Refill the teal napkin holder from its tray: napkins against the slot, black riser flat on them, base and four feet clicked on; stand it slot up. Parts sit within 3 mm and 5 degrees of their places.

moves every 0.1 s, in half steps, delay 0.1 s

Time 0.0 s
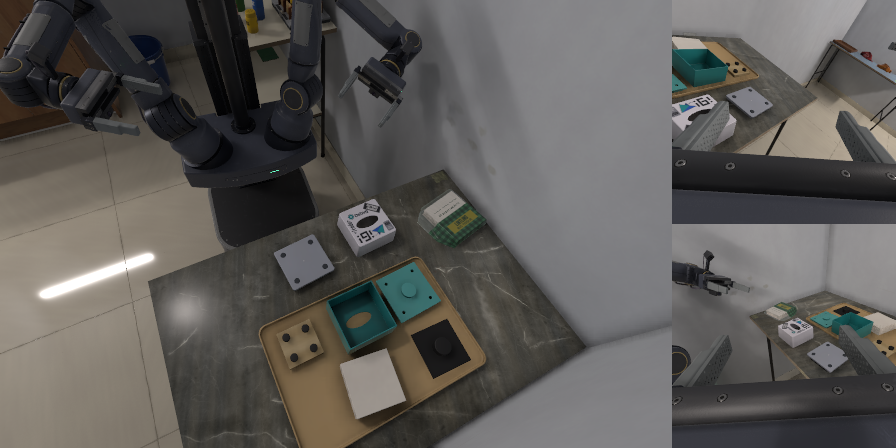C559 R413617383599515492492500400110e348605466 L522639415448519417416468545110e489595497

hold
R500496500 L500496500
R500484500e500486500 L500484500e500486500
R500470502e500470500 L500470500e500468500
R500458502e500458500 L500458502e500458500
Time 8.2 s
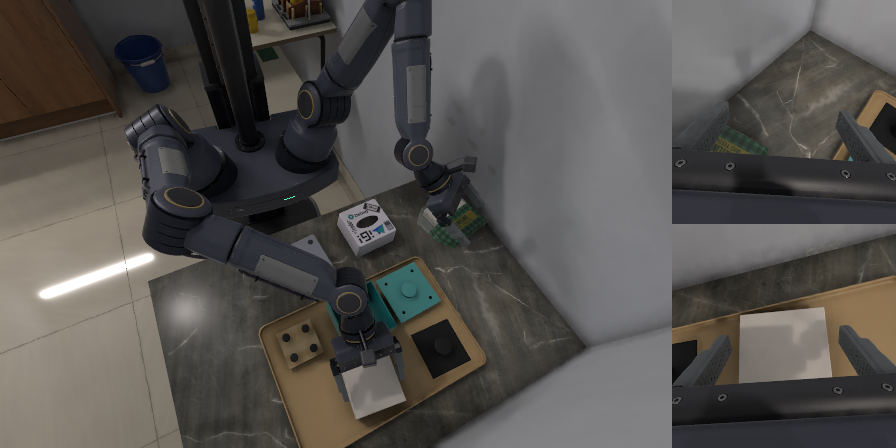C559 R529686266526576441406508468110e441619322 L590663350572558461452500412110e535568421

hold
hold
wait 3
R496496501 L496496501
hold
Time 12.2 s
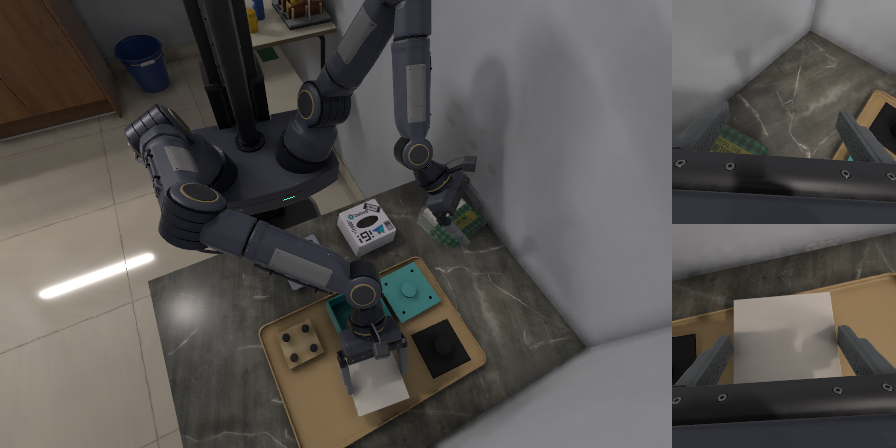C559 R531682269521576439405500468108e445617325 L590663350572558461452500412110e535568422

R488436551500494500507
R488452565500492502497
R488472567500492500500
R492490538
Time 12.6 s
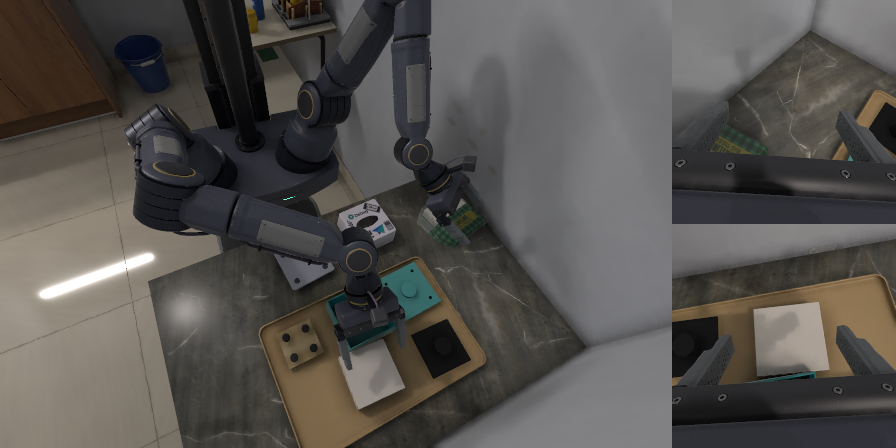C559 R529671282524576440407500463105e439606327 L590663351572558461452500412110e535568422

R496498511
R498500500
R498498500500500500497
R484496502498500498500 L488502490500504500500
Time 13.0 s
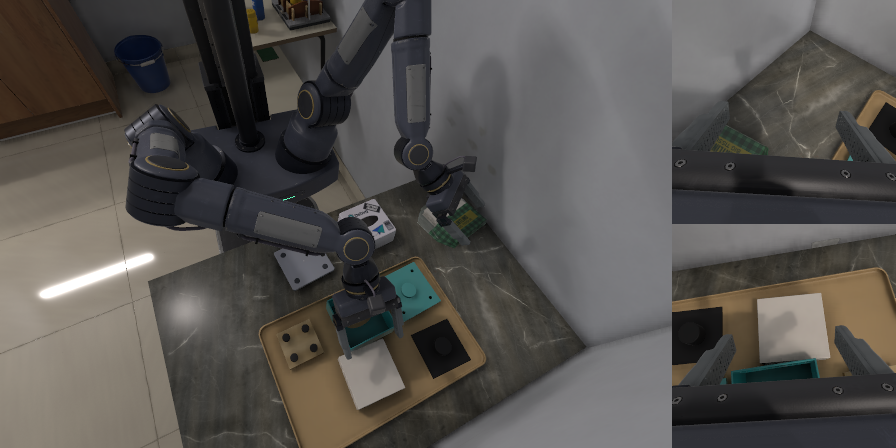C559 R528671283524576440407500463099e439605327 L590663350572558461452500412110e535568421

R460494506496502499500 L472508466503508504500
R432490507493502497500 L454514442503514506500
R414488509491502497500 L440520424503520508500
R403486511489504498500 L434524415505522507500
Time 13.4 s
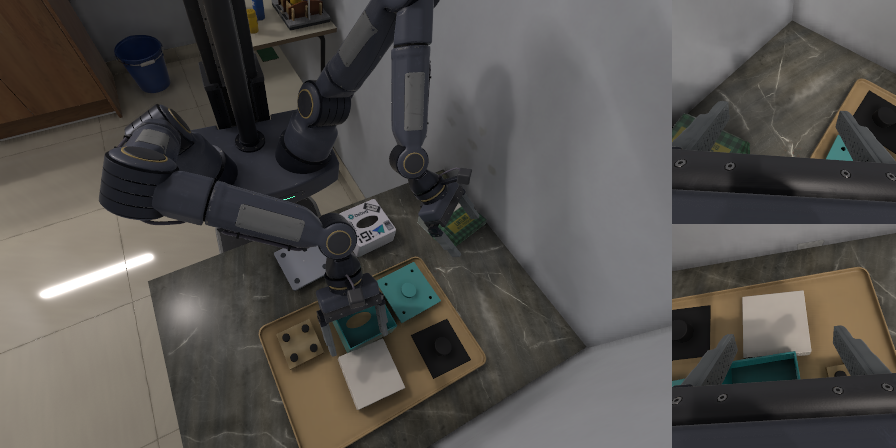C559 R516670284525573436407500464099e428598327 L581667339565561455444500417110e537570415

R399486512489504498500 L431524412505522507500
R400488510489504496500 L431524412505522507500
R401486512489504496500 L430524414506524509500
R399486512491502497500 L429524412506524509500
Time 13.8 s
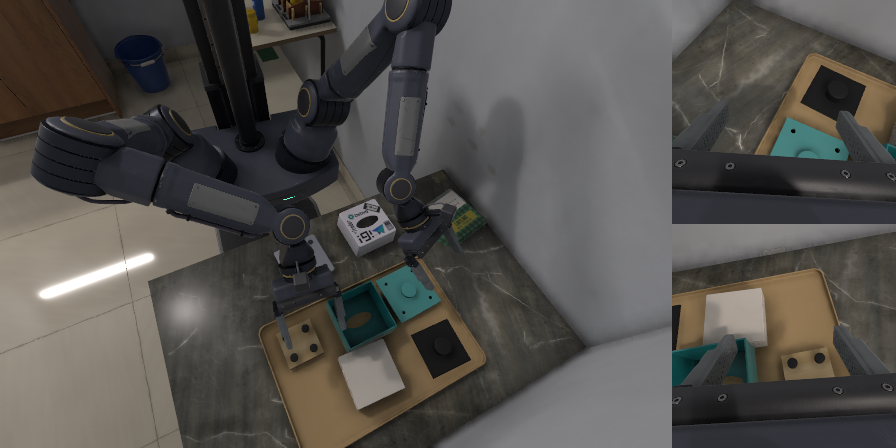C559 R495667286525567430406500466099e412588330 L567672319553567448431500428110e538574402

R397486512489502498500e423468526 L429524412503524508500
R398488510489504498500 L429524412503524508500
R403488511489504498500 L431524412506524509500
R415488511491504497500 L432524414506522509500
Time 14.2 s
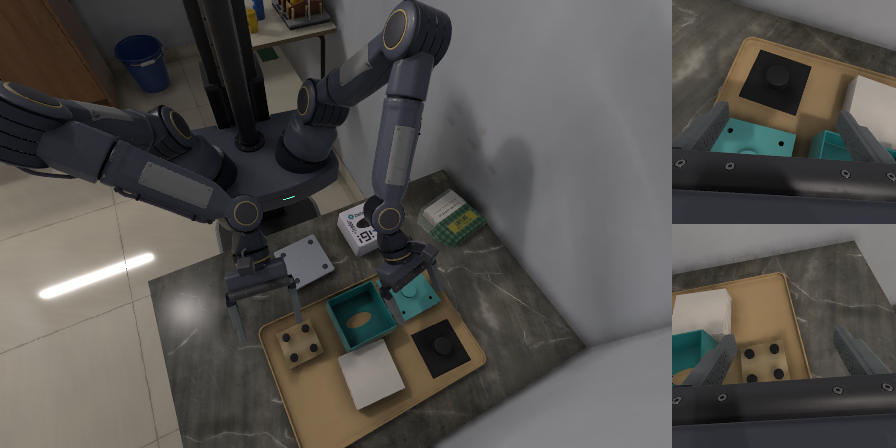C559 R473664288525560424405500468099e396581337 L552678300540572443419497441110e537580388

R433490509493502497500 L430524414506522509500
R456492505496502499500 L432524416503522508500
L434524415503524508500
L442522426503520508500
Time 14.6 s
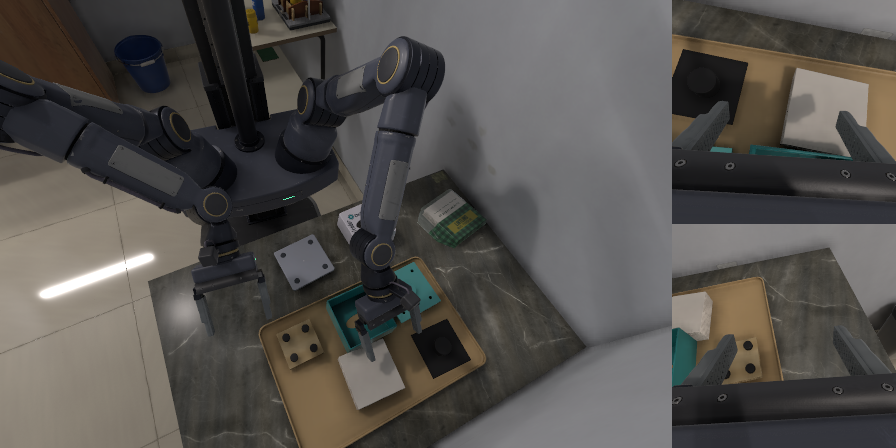C559 R463663289525557422405500470099e389578343 L538684281525576440411494455110e536589375

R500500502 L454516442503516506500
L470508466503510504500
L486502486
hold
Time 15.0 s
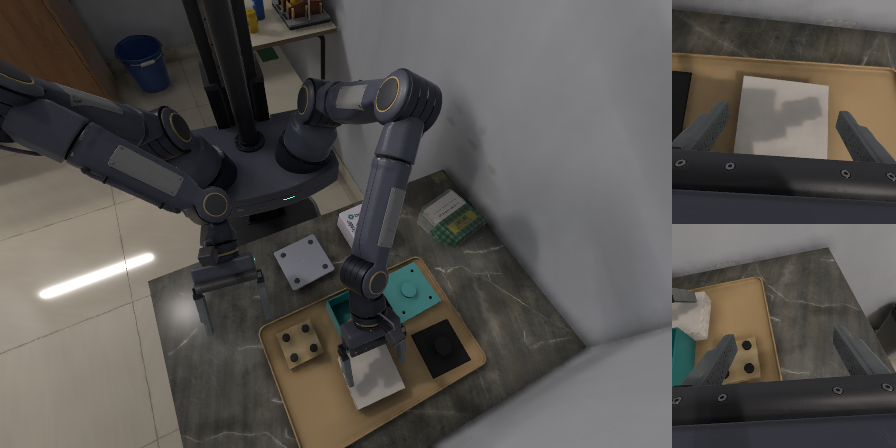C559 R463663289525557422405500470099e389578343 L531686272518578440408492462110e536595369

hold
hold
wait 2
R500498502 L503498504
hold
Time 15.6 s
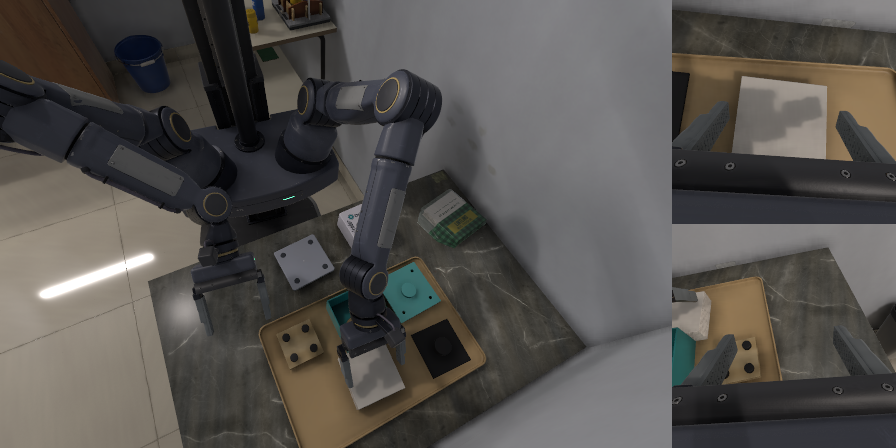C559 R463663289525558422405500470099e390578343 L531686272518578440408492462110e536595369

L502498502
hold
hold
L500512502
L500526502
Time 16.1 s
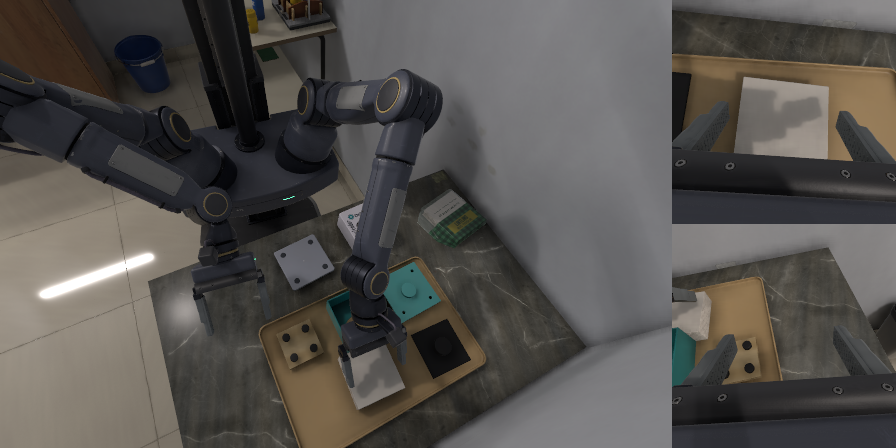C559 R463663289525558422405500470099e390578343 L531686272518578440408492462110e536595369

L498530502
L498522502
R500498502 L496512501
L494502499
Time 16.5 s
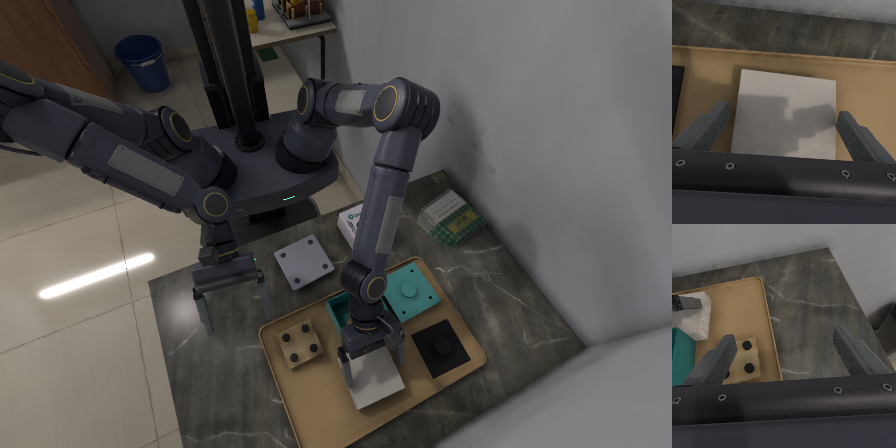C559 R463663289525558422405500470099e390578343 L531692272518578440408492462110e535598367

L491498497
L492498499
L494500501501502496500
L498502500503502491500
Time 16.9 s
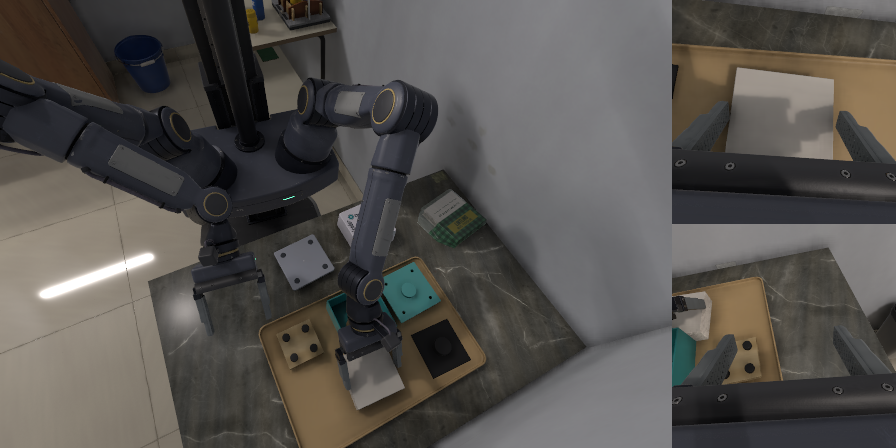C559 R463663289525558422405500470099e390578343 L530693271518578440408493462110e534598366

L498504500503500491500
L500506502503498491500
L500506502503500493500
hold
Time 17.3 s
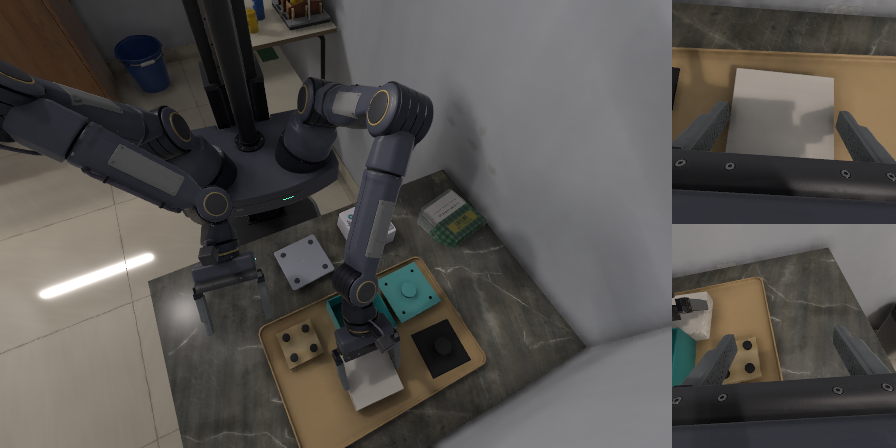C559 R463663289525557422405500470099e390578342 L529693271522578441407498462110e532598365

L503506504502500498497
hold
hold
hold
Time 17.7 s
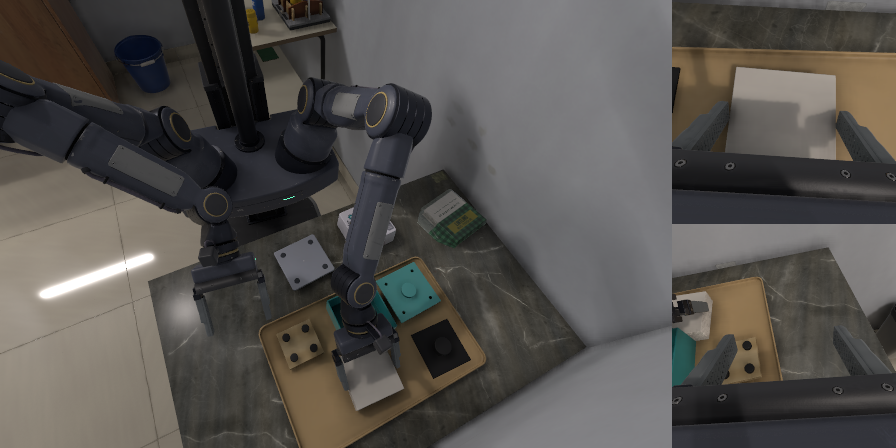C559 R463663289525558422405500470099e390578343 L530694271523578442407499462110e532598364

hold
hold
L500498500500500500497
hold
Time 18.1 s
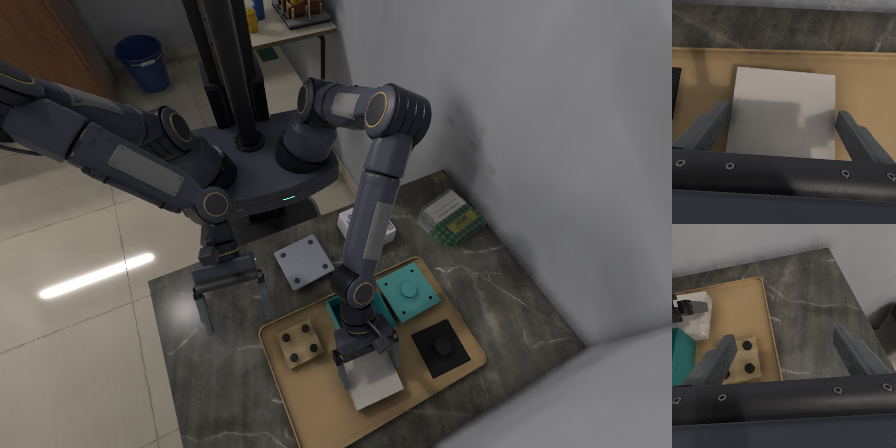C559 R463663289525558422405500470099e390578343 L530693271523578442407500462108e532598364

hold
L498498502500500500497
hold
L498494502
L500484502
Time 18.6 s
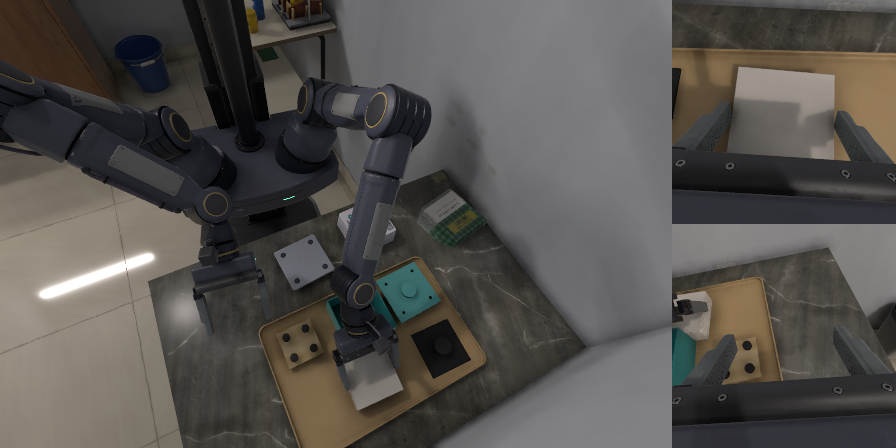C559 R463663289525558422405500470099e390578343 L530693271523578442407500462106e532598364

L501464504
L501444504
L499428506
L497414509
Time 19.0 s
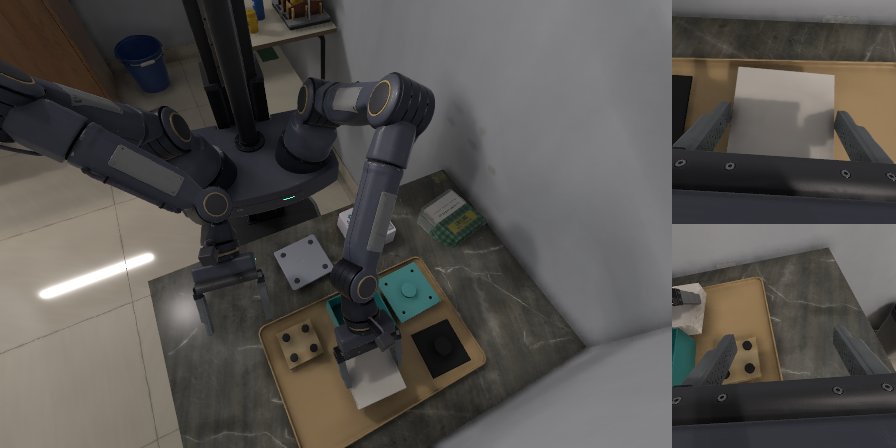C559 R463663289525558422405500470099e390578343 L530682272523578442407500462106e533593369

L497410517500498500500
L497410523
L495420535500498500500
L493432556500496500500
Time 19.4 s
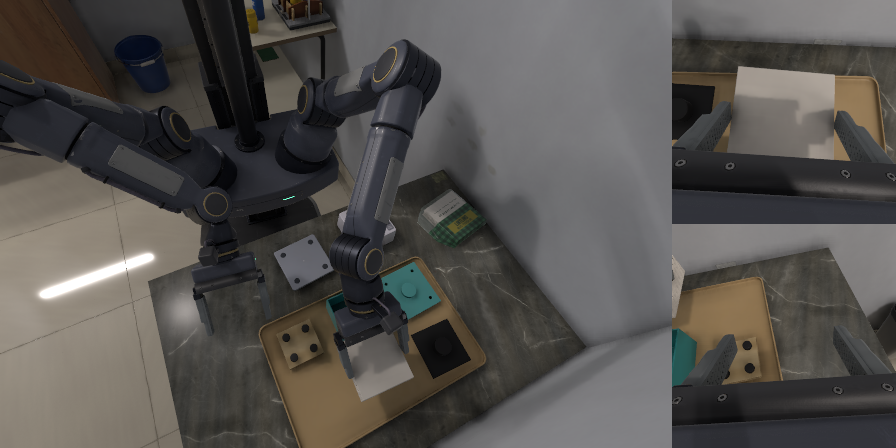C559 R463663289525558422405500470099e390578343 L529664277524578443408500461106e534585379

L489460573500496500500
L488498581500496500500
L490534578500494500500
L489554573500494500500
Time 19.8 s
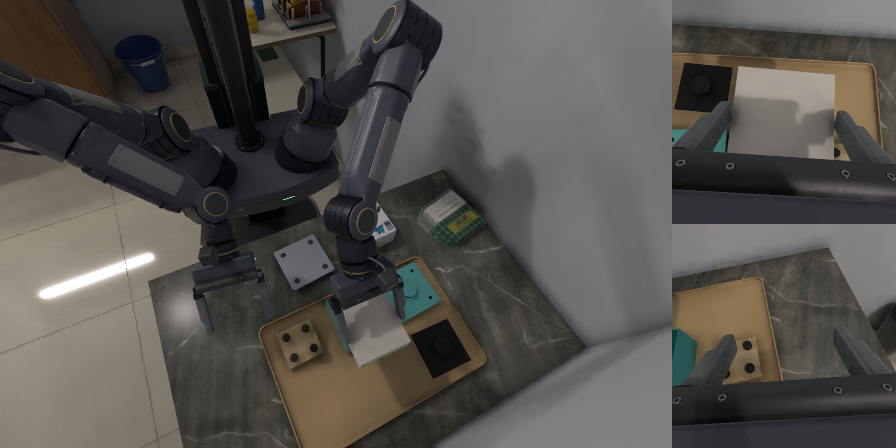C559 R463663289525557422405500470099e390578343 L527662293526578443409500458106e533576390

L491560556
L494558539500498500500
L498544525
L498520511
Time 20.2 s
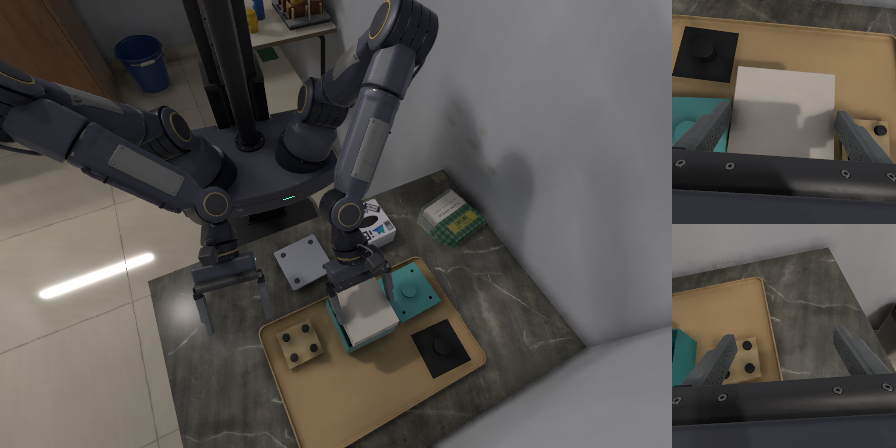C559 R463663289525558422405500470099e390578342 L525674302527578444410500456106e531576389

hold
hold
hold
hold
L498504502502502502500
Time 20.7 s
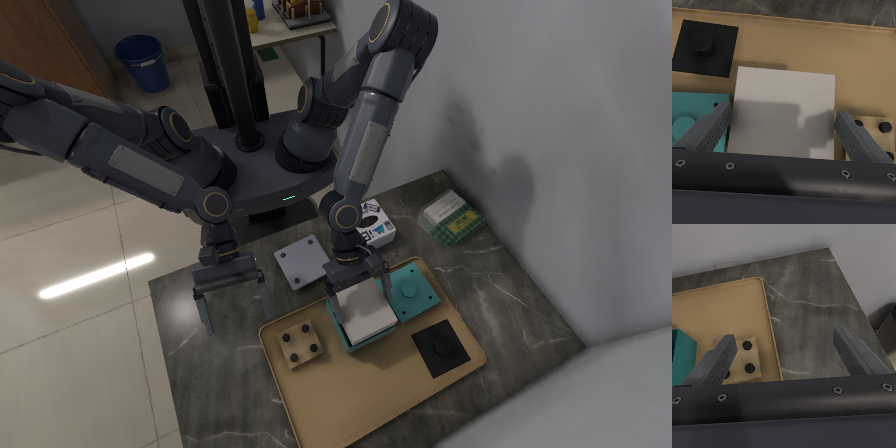C559 R463663289525558422405500470099e390578342 L525675302527578444410500456106e531576389

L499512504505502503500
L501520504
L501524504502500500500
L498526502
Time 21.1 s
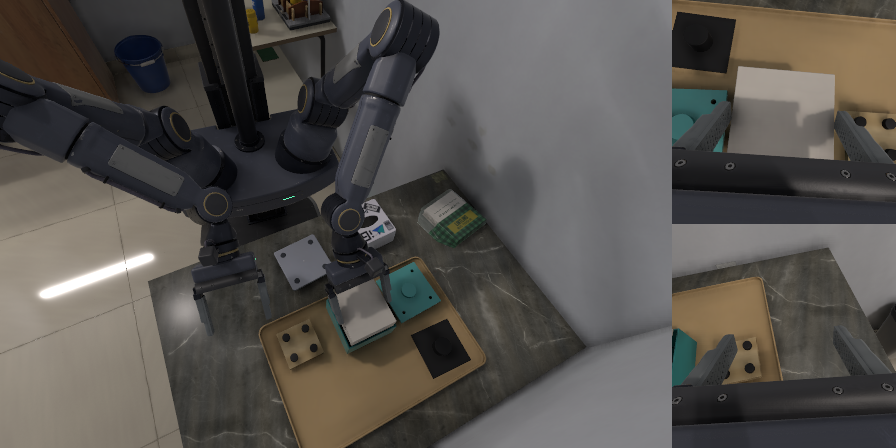C559 R463663289525558422405500470099e390578342 L525679302526580446410500457106e532578386

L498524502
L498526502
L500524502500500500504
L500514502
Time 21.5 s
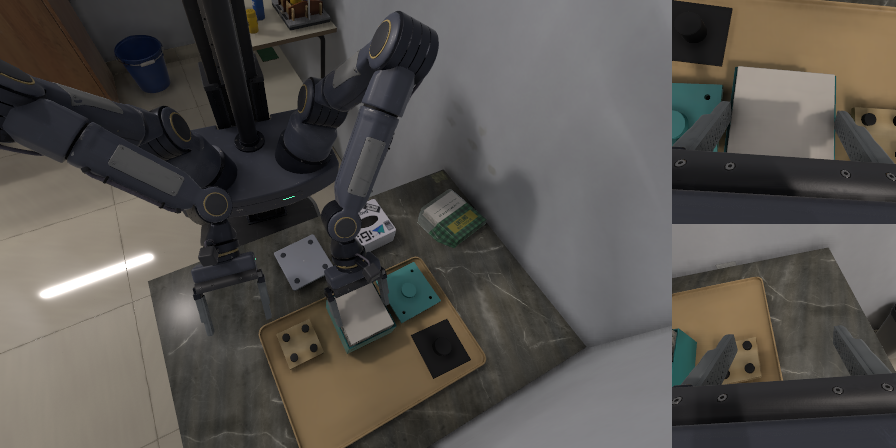C559 R463663289525558422405500470099e390578342 L525685302526580446410500457106e532580383

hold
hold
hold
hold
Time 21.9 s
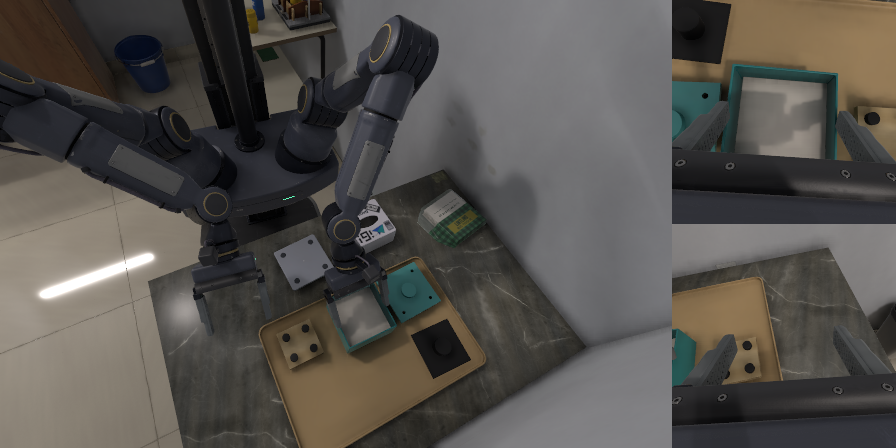C559 R463663289525557422405500470099e390578342 L525685302526580446410500457110e532581382

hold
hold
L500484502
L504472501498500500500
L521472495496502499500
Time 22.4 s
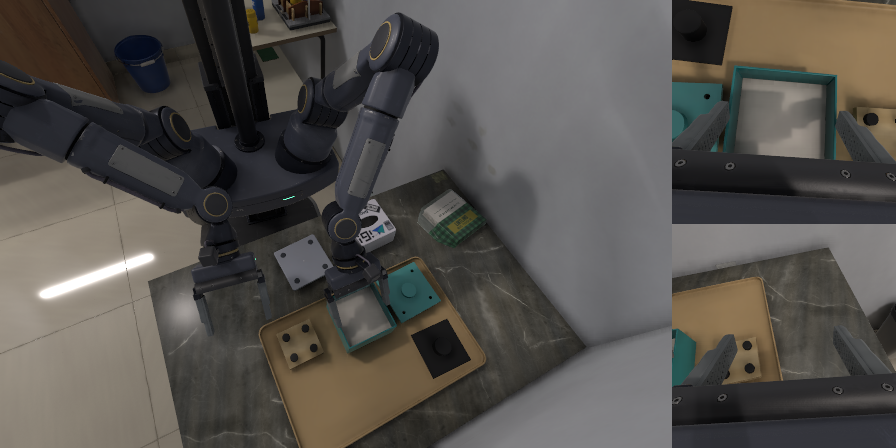C559 R463663289525558422405500470099e390578342 L525682302526580445410500457110e532579384

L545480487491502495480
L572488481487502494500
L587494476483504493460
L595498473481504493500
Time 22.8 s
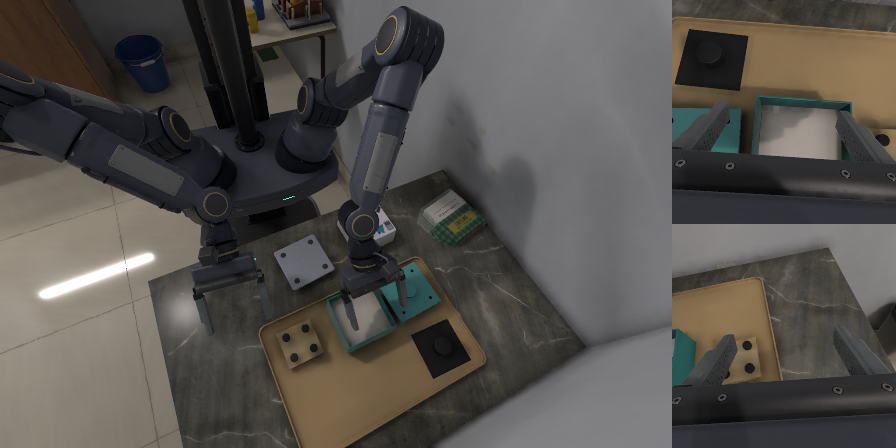C559 R463663289525558422405500470099e390578342 L539680298528573438409500459096e536580387

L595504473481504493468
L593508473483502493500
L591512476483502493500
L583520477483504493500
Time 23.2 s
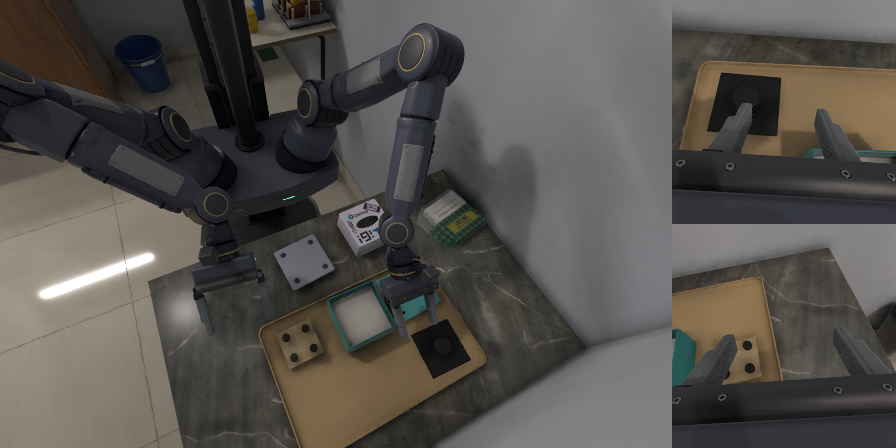C559 R463663289525558422405500470099e390578343 L560682292530563429408499461064e549588388

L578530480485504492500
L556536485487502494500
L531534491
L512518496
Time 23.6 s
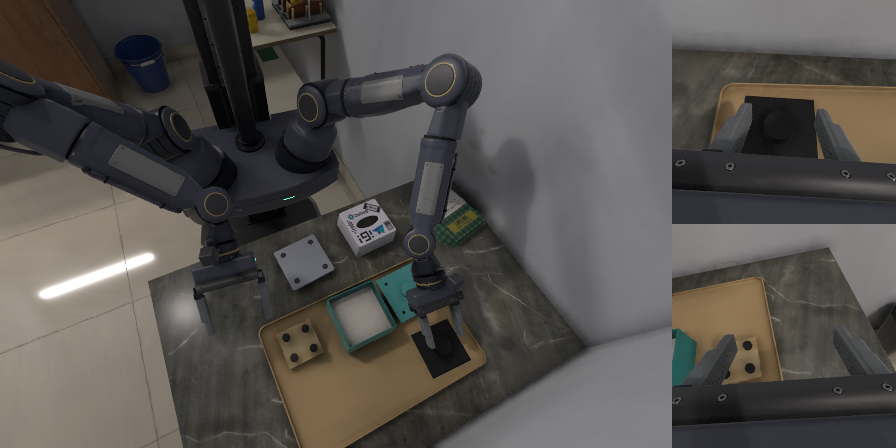C559 R463663289525558422405500470099e390578343 L572689289531556423407500462064e561601389

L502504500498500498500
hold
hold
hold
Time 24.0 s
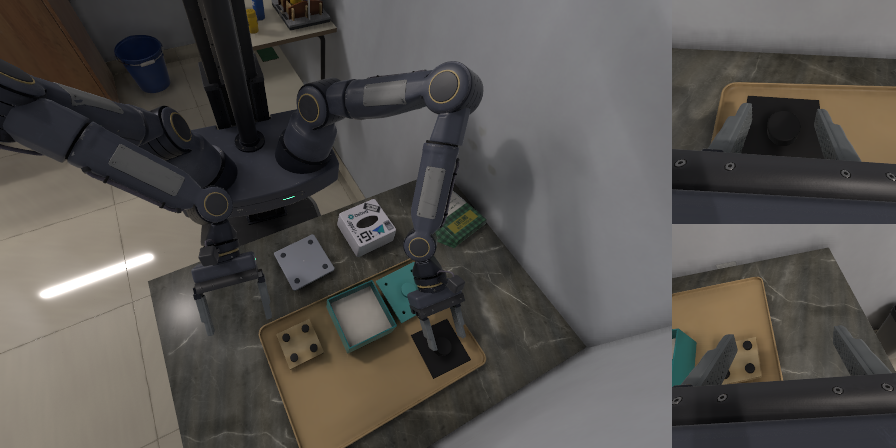C559 R463663289525558422405500470099e390578343 L573690288531555423407500462064e562603390

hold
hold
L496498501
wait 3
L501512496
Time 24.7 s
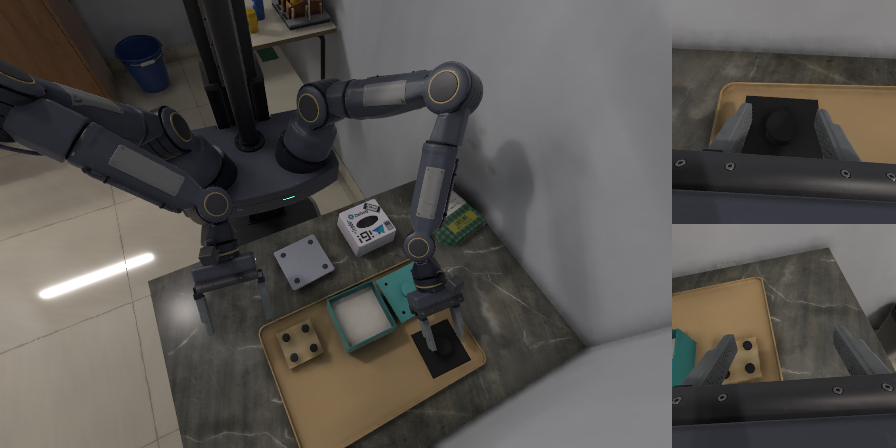C559 R463663289525558422405500470099e390578342 L572690288531555423407500462064e562603389

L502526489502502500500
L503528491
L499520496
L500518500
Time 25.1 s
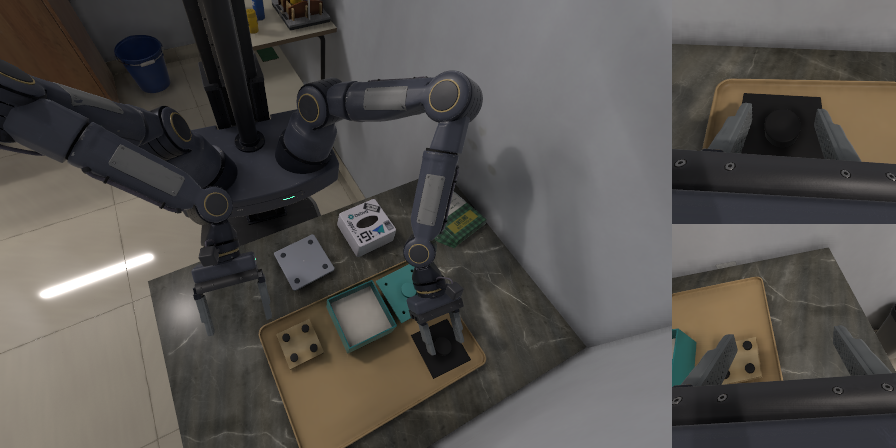C559 R463663289525558422405500470099e390578343 L573695287531556423407500463064e563607387

L500518500
hold
hold
L498498502
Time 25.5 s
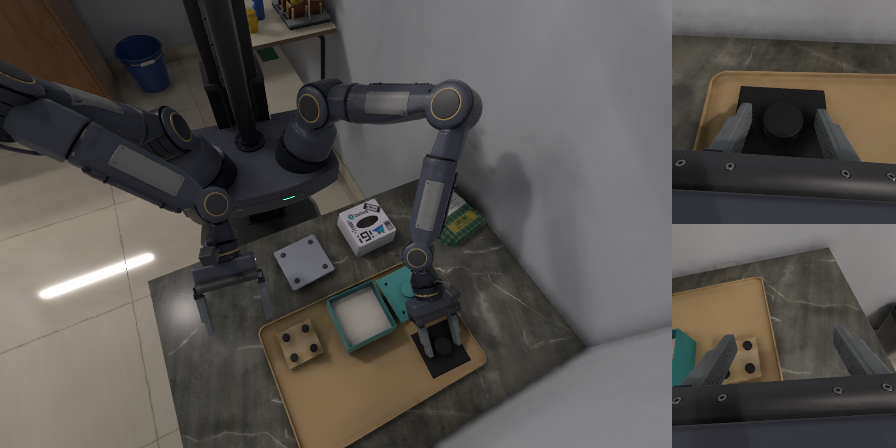C559 R463663289525558422405500470099e390578343 L573698286531556423407500463064e564610386

L498500502500500500460
L498498502500500500460
L498498502500500500460
hold
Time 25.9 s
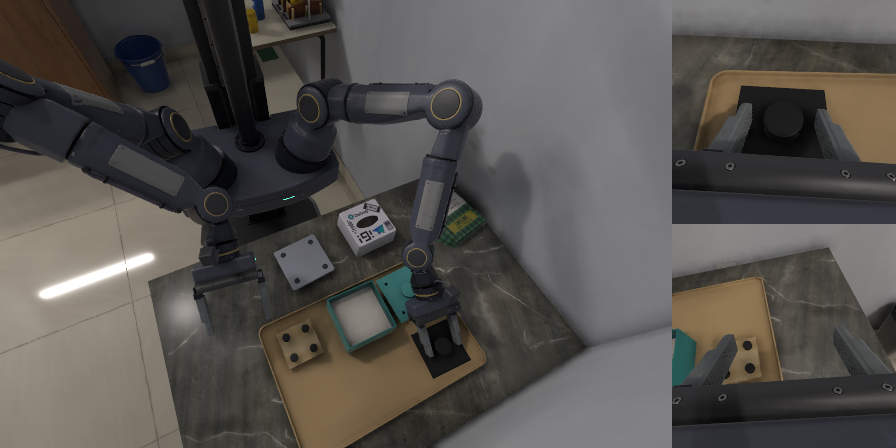C559 R463663289525558422405500470099e390578343 L573698286531556423407500463054e564610386

L498498500500500500468
hold
L500498502
L500498502
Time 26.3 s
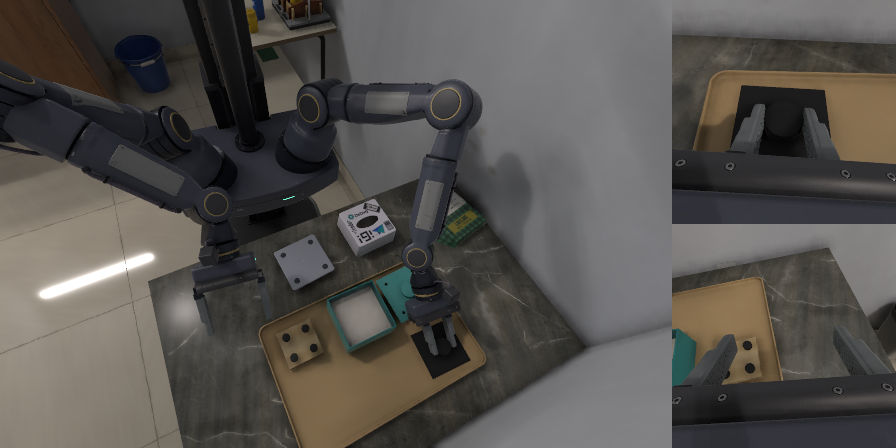C559 R463663289525558422405500470099e390578343 L573698286531556423407500463038e564610386

hold
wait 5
L498488502
L498474502
L494452503
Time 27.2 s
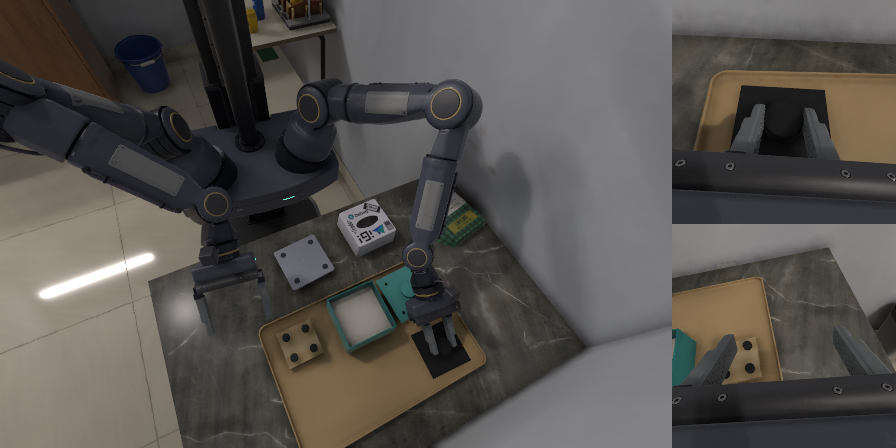C559 R463663289525558422405500470099e390578343 L573697286531556423407500463038e564608387

L485436506
L461426512
L438420520500498500500
L417436527
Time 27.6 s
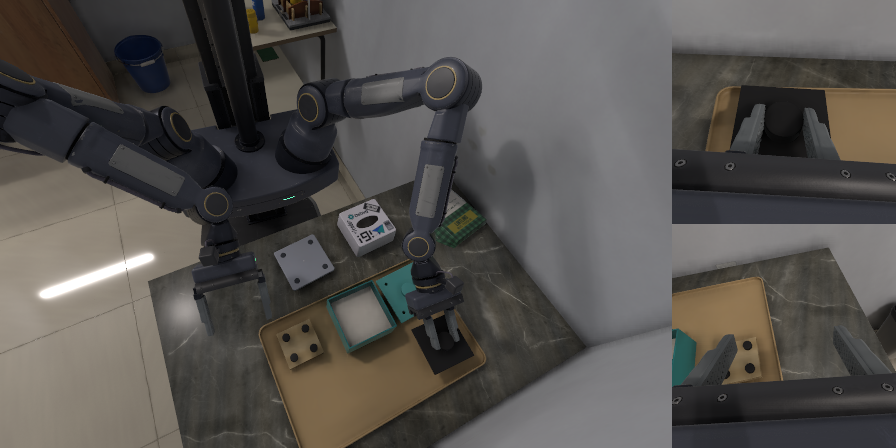C559 R463663289525557422405500470099e390578343 L567683288531556423407500463038e556594390

L404456533500498500500
L398478534
L394492535500498500500
L396504535
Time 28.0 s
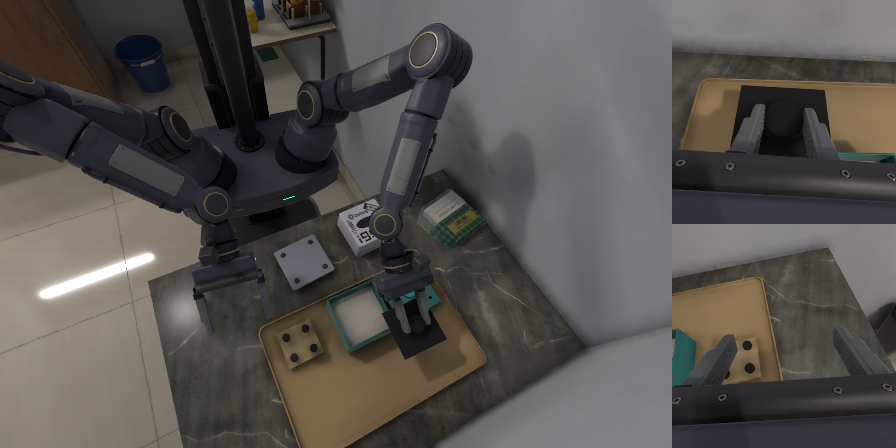C559 R463663289525557422405500470099e390578342 L547675295532556423408500462038e548586390

L398512534500498500500
L415518528
L438518520
L467512511
